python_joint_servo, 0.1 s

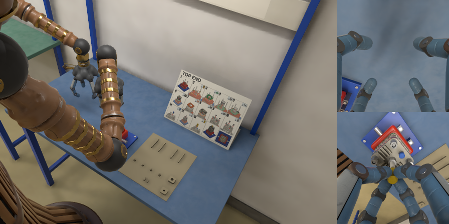R joints 19 25 -74 107 26 -112 130, 479 82 246, 0 0 -100, 41 -91 0, 11, tips 0 -16 178, 16 0 178, 0 15 178, -15 0 178. L joints 73 70 -129 103 57 -60 -43, 499 396 115, 0 0 -100, -1 100 0, 101, tips 0 60 179, 61 0 179, 0 -60 179, -60 0 179. Torso joints 692. Base. Camera 72 -745 1108, 49 52 -69, 78 -62 9
right.servo_j([0.334, 0.445, -1.294, 1.874, 0.459, -1.955, 2.270])
right.gripper.move(0.011)
right.move_thumb(0.000, -0.016, 0.178)
right.move_index(0.016, 0.000, 0.178)
right.move_middle(0.000, 0.015, 0.178)
right.move_ring(-0.015, 0.000, 0.178)
left.servo_j([1.266, 1.216, -2.255, 1.797, 0.994, -1.049, -0.743])
left.gripper.move(0.101)
left.move_thumb(0.000, 0.060, 0.179)
left.move_index(0.061, 0.000, 0.179)
left.move_middle(0.000, -0.060, 0.179)
left.move_ring(-0.060, 0.000, 0.179)
torso.move(0.692)
base.move(0.000, 0.000, 0.000)

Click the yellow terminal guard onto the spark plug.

right.servo_j([0.339, 0.439, -1.300, 1.868, 0.452, -1.946, 2.264])
right.gripper.move(0.000)
right.move_thumb(0.000, -0.002, 0.169)
right.move_index(-0.006, 0.000, 0.164)
right.move_middle(0.000, -0.007, 0.165)
right.move_ring(0.006, 0.000, 0.164)
left.move_index(0.062, 0.000, 0.179)
